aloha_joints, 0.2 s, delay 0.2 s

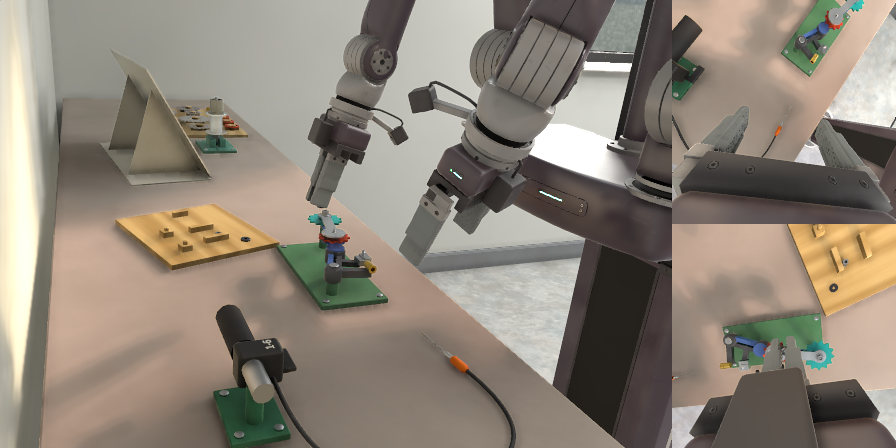R joints -4 2 43 117 -3 0 4, 391 -168 119, 31 2 -95, 5 -100 0, 9. L joints 8 0 36 117 48 36 68, 350 133 171, 8 -42 -90, -90 -43 13, 94. Torso joints 749. Base. Camera 718 709 419, -36 -87 -34, -93 35 7
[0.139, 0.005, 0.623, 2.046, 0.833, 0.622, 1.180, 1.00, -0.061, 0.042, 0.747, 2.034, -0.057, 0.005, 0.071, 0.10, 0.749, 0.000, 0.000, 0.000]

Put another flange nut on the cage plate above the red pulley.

[0.139, 0.012, 0.604, 2.059, 0.834, 0.621, 1.177, 1.00, -0.137, 0.027, 0.803, 2.056, 0.013, -0.047, 0.005, 0.00, 0.747, 0.000, 0.000, 0.000]
